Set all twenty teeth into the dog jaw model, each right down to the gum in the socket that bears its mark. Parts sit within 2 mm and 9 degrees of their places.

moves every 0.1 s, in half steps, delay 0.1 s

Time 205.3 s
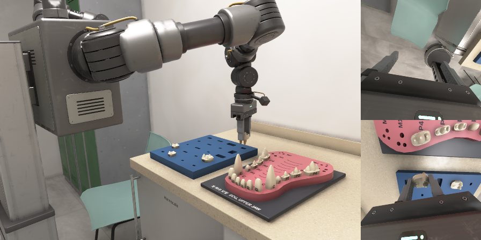C514 R555579490500600500444500417039e551483433 L409539602500600500565500424110e354447582

R551476452500458500500
R551480452499460498500
R553482450499458498500
R553484450500458500500
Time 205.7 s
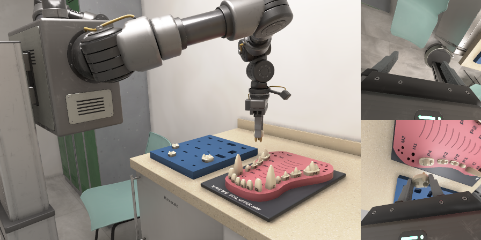C514 R565575481500600500467500406039e552480426 L409539602500600500565500424110e354447582

R553484451500458500500
R555486451500458500500e504502468
R555490451499458498500
R554496449499460498500
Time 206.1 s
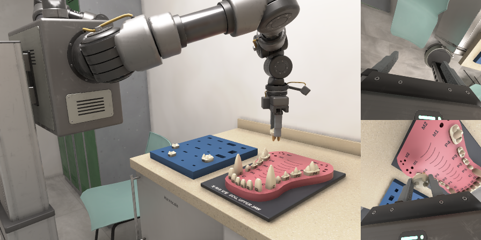C514 R576571472500600500496500400039e552479419 L409539602500600500565500424110e354447582

R554498449499458498500e504510474
R554502449500458500500
R553506450500458500500
R553514450500458500500e505518491
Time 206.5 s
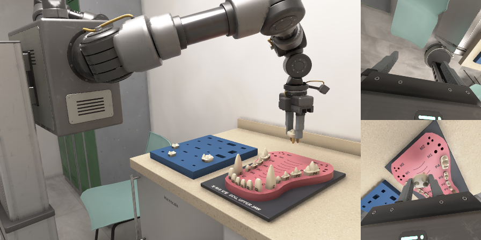C514 R587571461500600500525500403039e553480414 L409539602500600500565500424110e354447582

R550522453500458500500e506526493
R546536459499458498500e507538497
R541546463499458498500e507542501
R528550473499462498500e507544506
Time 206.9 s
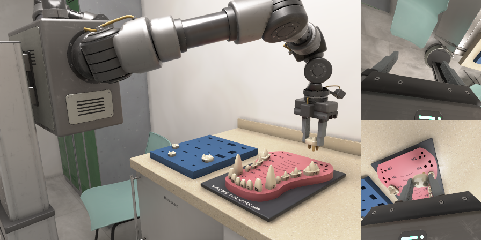C514 R598577451500600500555500416039e554488412 L409539602500600500565500424110e354447582

R517548484500468500500e505538502
R508538492500480500500e503528503
R503526497e503522501
R500512500e501510502
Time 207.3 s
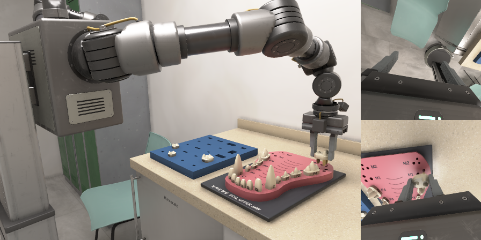C514 R601585448500600500569500428039e555493413 L410539602500600500565500424110e354447582

R500504500
hold
hold
R498502501
R498506501
